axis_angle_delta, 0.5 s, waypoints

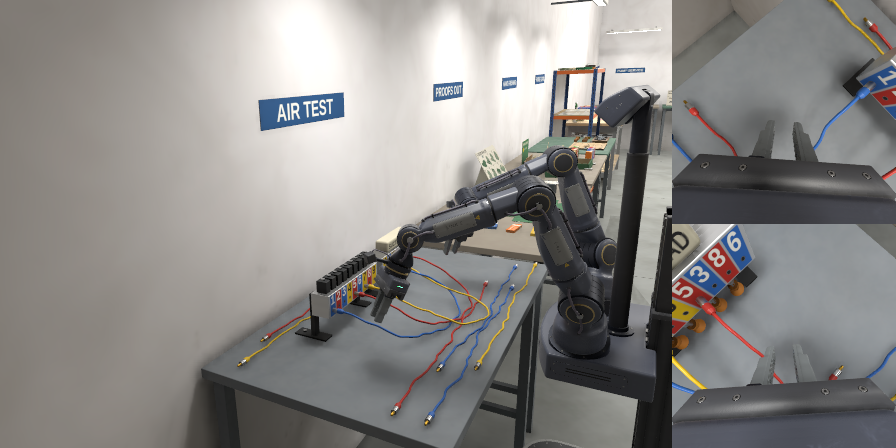R 520 -91 132, 32 -26 -91, -64 -77 0, 24. L 518 509 138, 30 28 -91, 68 -73 0, 24. Base. Camera -42 1629 746, 50 -82 -27, -86 -51 -4

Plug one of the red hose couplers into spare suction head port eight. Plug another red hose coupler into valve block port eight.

right position: -7.8 -2.2 -4.8; rotation: -0.02 0.00 -1.00 28.0
left position: -8.7 11.5 -3.5; rotation: 0.01 0.00 1.00 30.1
base: 0.0 0.0 0.0
